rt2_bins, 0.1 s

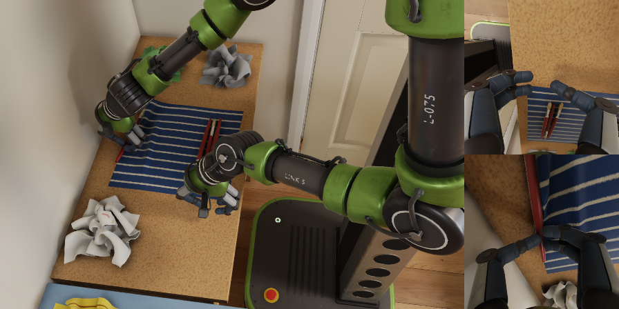R 561 -39 776, 0 -1 -100, -99 17 0, 2, tips 0 -10 129, 12 9 131, -12 9 131. L 310 132 816, -1 0 -100, 100 0 -1, 24, tips 0 21 129, 12 -20 131, -12 -20 131. Base. Camera 173 586 1697, 10 -56 -82, -99 -14 -3

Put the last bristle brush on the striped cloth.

0 128 129 130 128 128 128 255 128 128 128 128 128 128 128 128 128 128 128 128 128 128 128 207 128 128 128 128 128 128 128 128 128 128 128 128
